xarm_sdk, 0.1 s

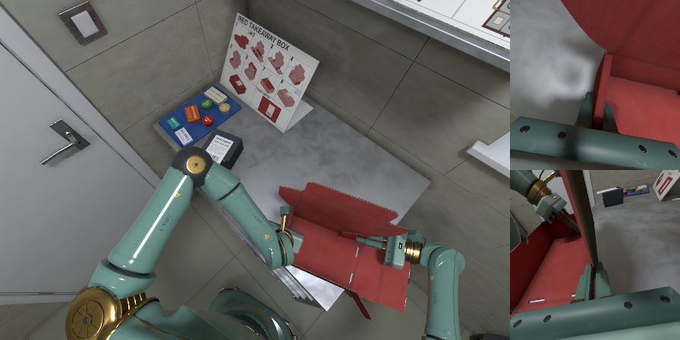R 537 -176 892, -14 93 -33, 99 15 1, 5. L 456 42 877, 53 7 -85, 12 -99 -1, 10. Base. Camera 253 7 1670, 38 26 -89, 51 -86 -4
right.set_servo_cartesian([537.4, -175.5, 891.7, 178.7, -70.5, 99.8])
right.set_gripper_position(42)
left.set_servo_cartesian([455.6, 41.5, 877.0, -179.4, -32.0, 6.3])
left.set_gripper_position(75)
base.move(0.0, 0.0, 0.0)

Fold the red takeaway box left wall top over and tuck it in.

right.set_servo_cartesian([537.7, -174.0, 888.3, 178.7, -70.1, 99.7])
right.set_gripper_position(9)
left.set_servo_cartesian([457.0, 40.5, 866.0, -179.3, -32.1, 5.8])
left.set_gripper_position(61)
base.move(0.0, -0.1, 0.0)
